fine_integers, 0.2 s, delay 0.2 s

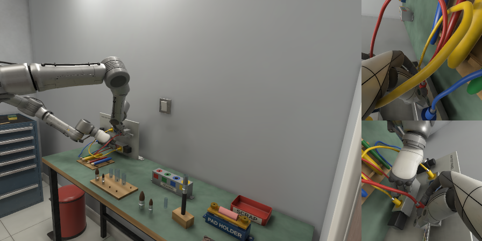R 733 -42 167, 40 -5 -91, 11 99 0, 1, tips 18 38 122, 19 63 123, 7 49 68, -11 47 60. L 730 38 60, 74 2 -67, -3 100 0, 2, tips 18 -38 122, 19 -63 123, 7 -49 68, -11 -46 60. Base. Camera -88 -1095 567, 79 58 -22, 60 -80 6
73312,-4187,16680,1475,27192,-344,134,1772,3835,12153,1893,6250,12315,713,4928,6770,-1083,4736,5962,72957,3818,6048,-377,23107,113,170,1767,-3812,12167,1902,-6297,12266,674,-4907,6787,-1118,-4646,5981,0,0,0

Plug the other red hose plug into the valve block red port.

73326,-4190,16643,1496,27193,-311,0,1972,6834,10552,2601,3293,10160,715,4926,6779,-1083,4733,5970,74078,3945,5926,-370,23106,147,35,2167,-7031,10495,2579,-3411,10301,676,-4916,6789,-1116,-4630,6010,19,-1,-3
